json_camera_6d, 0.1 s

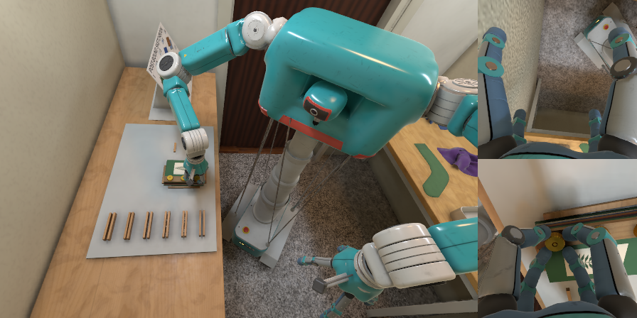R -163 70 854, -14 59 79, -63 -67 39, 24, tips 0 -19 123, 17 0 123, 0 18 122, -19 0 123. L 199 255 467, -13 59 80, -87 -46 20, 126, tips 0 73 123, 73 0 123, 0 -73 123, -73 0 123. Base. Camera 793, 13 -59 -79
{"right": {"position": [-0.163, 0.070, 0.854], "rotation": [-0.762, 0.449, -0.465, -0.632, -0.670, 0.390], "gripper": 0.024, "thumb": [0.000, -0.019, 0.123], "index": [0.017, 0.000, 0.123], "middle": [0.000, 0.018, 0.122], "ring": [-0.019, 0.000, 0.123]}, "left": {"position": [0.199, 0.255, 0.467], "rotation": [-0.482, 0.663, -0.573, -0.866, -0.460, 0.196], "gripper": 0.126, "thumb": [0.000, 0.073, 0.123], "index": [0.073, 0.000, 0.123], "middle": [0.000, -0.073, 0.123], "ring": [-0.073, 0.000, 0.123]}, "base": [0.000, 0.000, 0.000]}

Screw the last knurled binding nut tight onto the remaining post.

{"right": {"position": [-0.163, 0.071, 0.855], "rotation": [-0.751, 0.461, -0.472, -0.646, -0.662, 0.381], "gripper": 0.026, "thumb": [0.000, -0.020, 0.123], "index": [0.019, 0.000, 0.123], "middle": [0.000, 0.019, 0.123], "ring": [-0.020, 0.000, 0.122]}, "left": {"position": [0.199, 0.255, 0.467], "rotation": [-0.482, 0.662, -0.574, -0.866, -0.460, 0.196], "gripper": 0.126, "thumb": [0.000, 0.073, 0.123], "index": [0.073, 0.000, 0.123], "middle": [0.000, -0.073, 0.123], "ring": [-0.073, 0.000, 0.123]}, "base": [0.000, 0.000, 0.000]}
